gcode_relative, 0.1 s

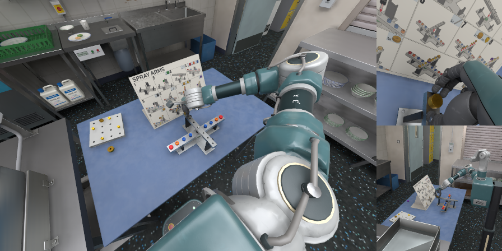R 506 -305 113, -1 0 -100, 93 -37 -1, 30, tips 15 25 124, 24 69 125, 6 69 125, -10 40 66, -21 39 60. Base. Head -35 54. Camera 112 -47 650, 48 -33 -81, -57 -82 0

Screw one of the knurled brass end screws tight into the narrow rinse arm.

G91 G1 X-0.3 Y0.3 Z0.3 A-0.2 B0.2 C8.2 S29.3
